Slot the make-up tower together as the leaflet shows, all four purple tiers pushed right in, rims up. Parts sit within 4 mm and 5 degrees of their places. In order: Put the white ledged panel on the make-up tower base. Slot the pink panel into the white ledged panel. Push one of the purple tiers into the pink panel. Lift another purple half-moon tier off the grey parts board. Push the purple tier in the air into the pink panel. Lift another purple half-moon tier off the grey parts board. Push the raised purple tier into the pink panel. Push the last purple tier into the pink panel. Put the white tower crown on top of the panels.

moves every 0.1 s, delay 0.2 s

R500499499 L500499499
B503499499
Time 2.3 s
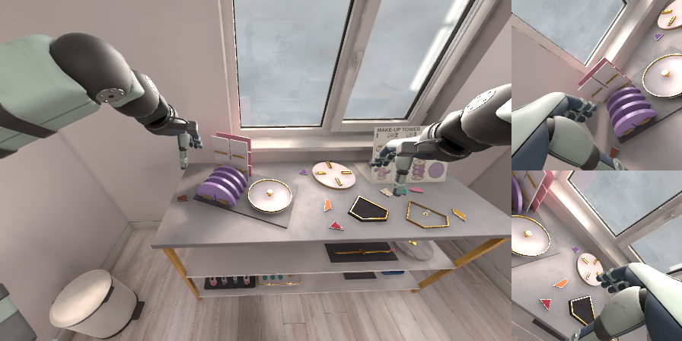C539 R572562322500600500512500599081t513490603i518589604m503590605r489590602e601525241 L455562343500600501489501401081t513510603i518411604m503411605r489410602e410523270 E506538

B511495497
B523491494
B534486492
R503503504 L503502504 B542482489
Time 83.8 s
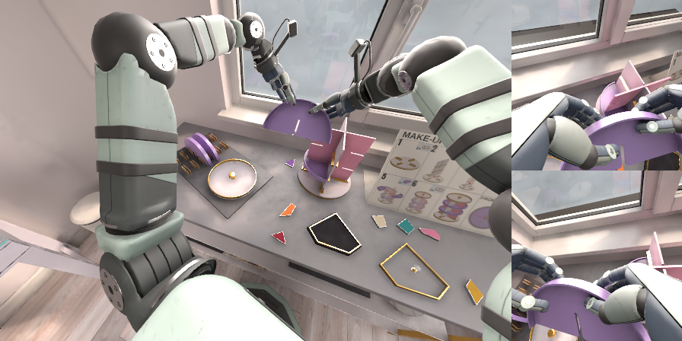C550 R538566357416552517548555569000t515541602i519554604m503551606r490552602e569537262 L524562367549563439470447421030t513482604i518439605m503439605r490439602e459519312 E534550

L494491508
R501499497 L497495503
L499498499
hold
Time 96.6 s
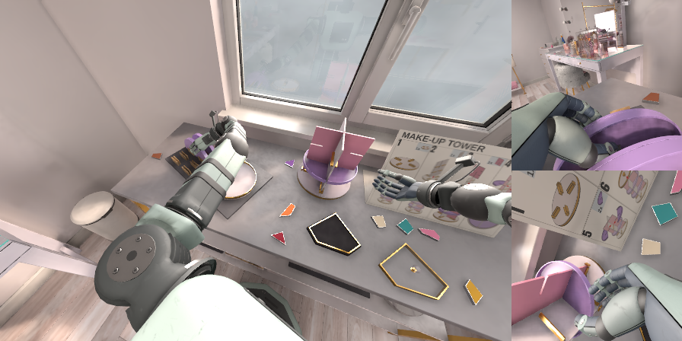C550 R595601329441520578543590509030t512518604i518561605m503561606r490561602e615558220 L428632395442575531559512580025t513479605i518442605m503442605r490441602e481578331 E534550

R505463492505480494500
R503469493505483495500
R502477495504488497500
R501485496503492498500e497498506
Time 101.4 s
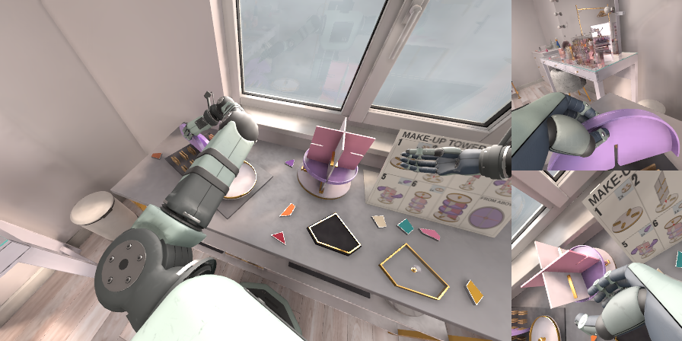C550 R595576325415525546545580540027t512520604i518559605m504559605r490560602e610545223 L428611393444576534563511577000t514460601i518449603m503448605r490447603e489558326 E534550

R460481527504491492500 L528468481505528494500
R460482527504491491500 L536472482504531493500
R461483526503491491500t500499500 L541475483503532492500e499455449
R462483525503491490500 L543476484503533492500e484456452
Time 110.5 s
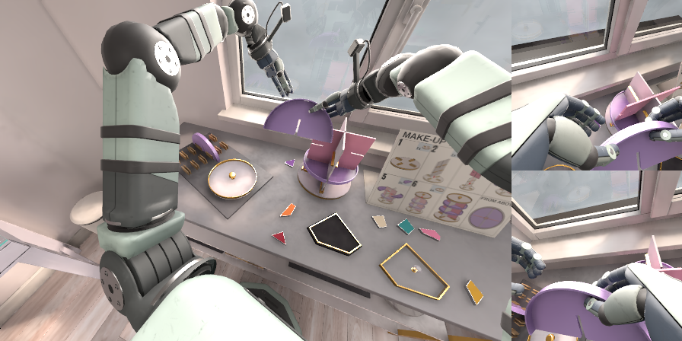C550 R539565359417553519550552569000t515541602i519552604m503552605r490553602e570534259 L521556373550567445471453417030t513482604i518439606m503439605r490439602e459521314 E534550

R501499498 L500500498500500501500
R504499497500502501500 L495502499499497502500
R508499495500506501500 L490505499497493504500
R515497493500512501500 L481509499494486507500
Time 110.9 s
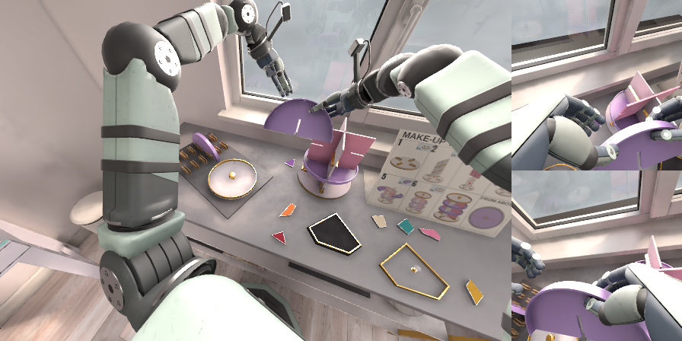C550 R539565358417553519550552569000t515541602i519552604m503552605r490553602e570534259 L521557373549567445471453417030t513482604i518439606m503439605r490439602e459521314 E534550

R521496491500517501500 L473513499491480510500
R527496490500521501500 L466516500489475512500
R531497490500523502500 L461520501488471515500
R534498490500525502500 L458521502488470516500
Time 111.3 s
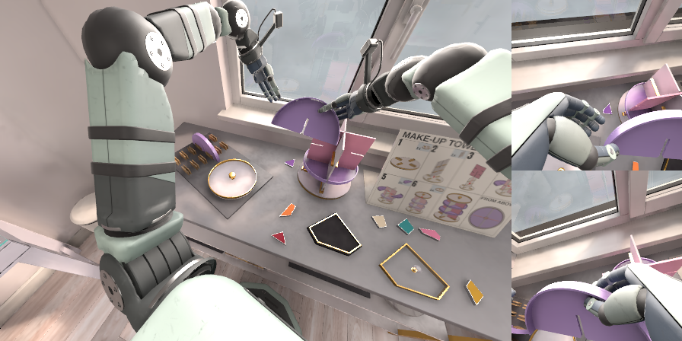C550 R546565357422552535562554558000t515541602i519552604m503552605r490553602e575532255 L512561374554567450496442419030t513482604i518439606m503439605r490439602e458518310 E534550

R536499490500525502500 L458521502489469516500
R539501490501525502500 L459521502490469517500
R541502490501525503500e511503494 L459521501491469518500
R542504490500525503500 L459521501493469518500
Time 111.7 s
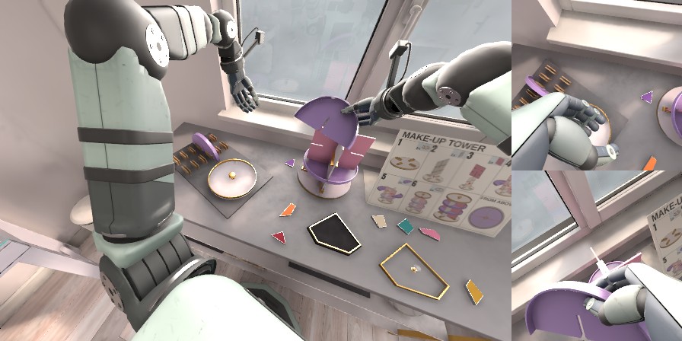C550 R562564354438549561577556532000t515541602i519552604m503552605r490553602e581529249 L494571376559572463544433440030t513482604i518439606m503439605r490439602e460514305 E534550

R542505490500525503500 L459521501495469518500
R539506491501525503500 L459521501496470519500
R536506492501525503500 L459521501497469519500
R533508492501526503500 L459522502498469520500
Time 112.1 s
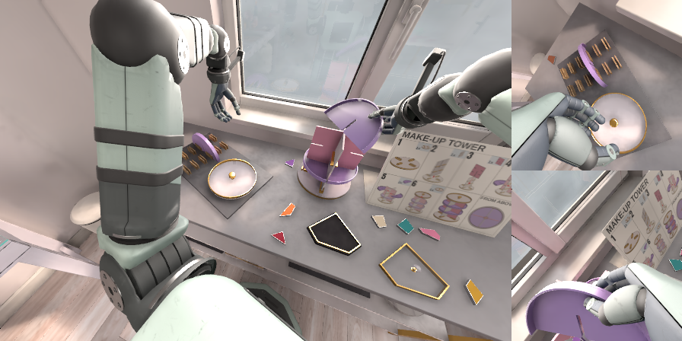C550 R580566351463547580581559503000t515541602i519552604m503552605r490553602e585530247 L476581378552583481580445476030t513482604i518439606m503439605r490439602e467514305 E534550

R529508493501525503500 L459522502499470520500
R525507494501522503500 L460522502501471521500
R521506495500519502500 L460522502503472522500
R516504496500514501500 L461521502504473521500
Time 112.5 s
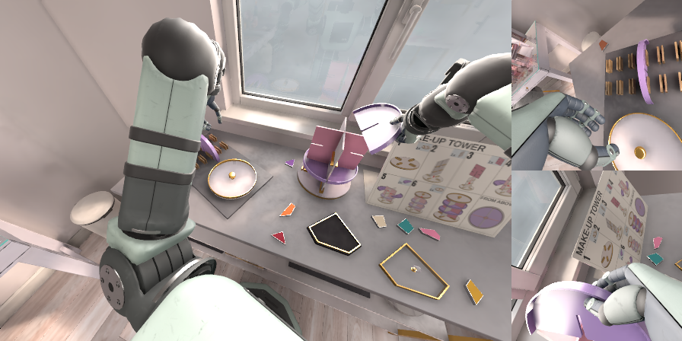C550 R595569349492544589574563475000t515541602i519552604m503552605r490553602e584531249 L457591379531595497594470518030t513482604i518439606m503439605r490439602e474520309 E534550

R510502496501509501500e492500506 L462521502505475521500
R505501497501505501500 L463521501506476521500
L465520501507478520500
R500499498 L466520502508479520500
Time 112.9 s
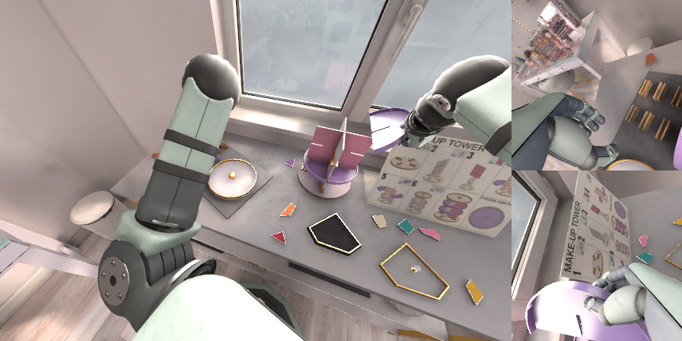C550 R601571348507544590567564463000t515541602i519552604m503552605r490553602e580531252 L442599381503600508587493549030t513482604i518439606m503439605r490439602e480531317 E534550

L466521502509480521500
L466521502510481521500
L466521502510482520500
L469518501510485518500
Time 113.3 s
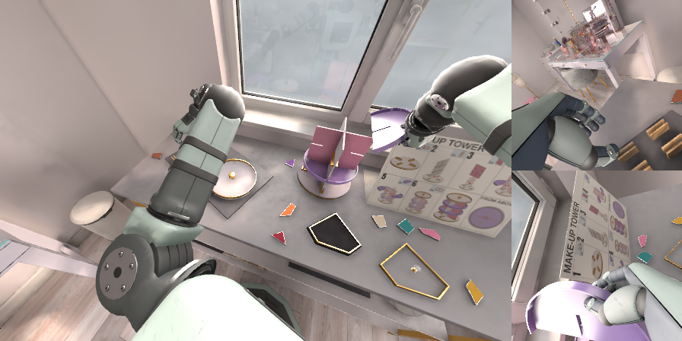C550 R602571348508544590566565462000t515541602i519552604m503552605r490553602e580531252 L424609383466593515563511577030t513482604i518439606m503439605r490439602e481546326 E534550

L474516501509487516500
L482511500507491512500e490529507
L488507499504495508500e493519504
L495502498502498504500
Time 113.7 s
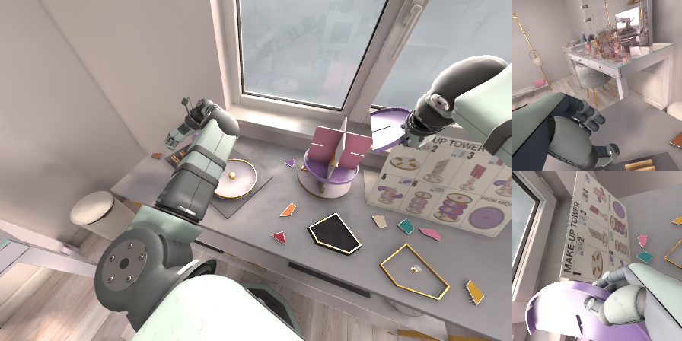C550 R602571348508544590566565462000t515541602i519552604m503552605r490553602e580531252 L410617384440579516541513590030t513482604i518439606m503439605r490439602e476563332 E534550

hold
L500499498
hold
hold
hold
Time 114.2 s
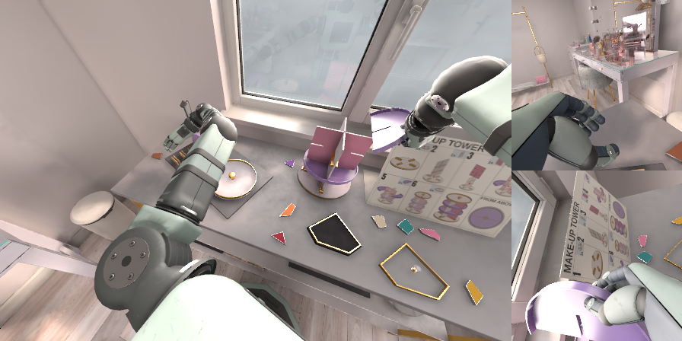C550 R602571348508544590566565462000t515541602i519552604m503552605r490553602e580531252 L408618384436575516538513592030t513482604i518439606m503439605r490439602e475567333 E534550

R500499498
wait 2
R500500499
R499502499
R499505499501500499500
R499507499
R500509498
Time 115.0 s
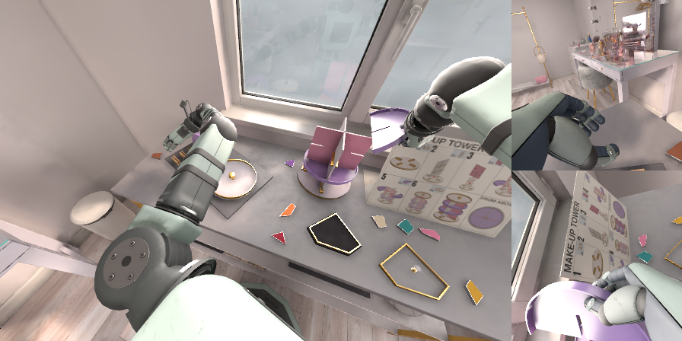C550 R601572348508544590566565462000t515541602i519552604m503552605r490553602e580531252 L408618384436575516538513592030t513482604i518439606m503439605r490439602e475567333 E534550

R500511498
R500515498501500501500
R500518498501500502500
R501523498502500504500
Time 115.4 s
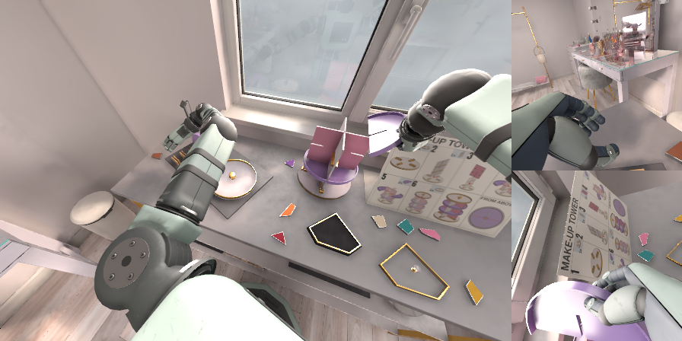C550 R601576349509543590567564463000t515541602i519552604m503552605r490553602e581533252 L408618384436575516538513592030t513482604i518439606m503439605r490439602e475567333 E534550

R500529498503500506500
R500533498503500508500
R500533498504499509500
R501529498505500510500
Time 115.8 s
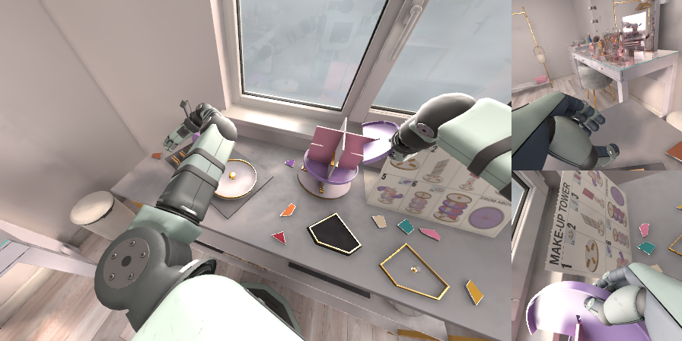C550 R601586349507541591563569464000t515541602i519552604m503552605r490553602e586537252 L408618384436575516538513592030t513482604i518439606m503439605r490439602e475567333 E534550

R502524497505500512500
R502517497506500515500
R503512497507500518500
R502510497508500519500
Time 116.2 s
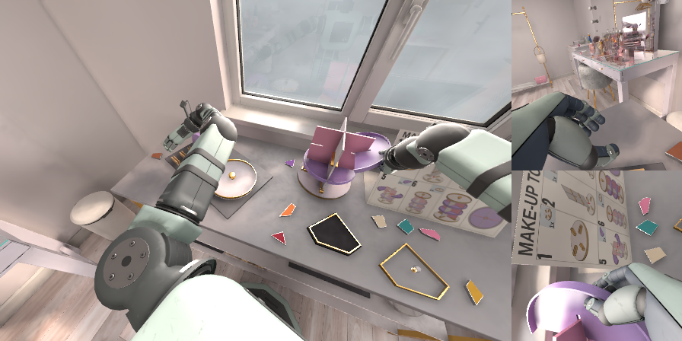C550 R601599349501536593552579469000t515541602i519552604m503552605r490553602e594545250 L408618384436575516538513592030t513482604i518439606m503439605r490439602e475567333 E534550

R502510497508499519500
R501510498507499518500
R501509499506500516500
R500507499505500513500
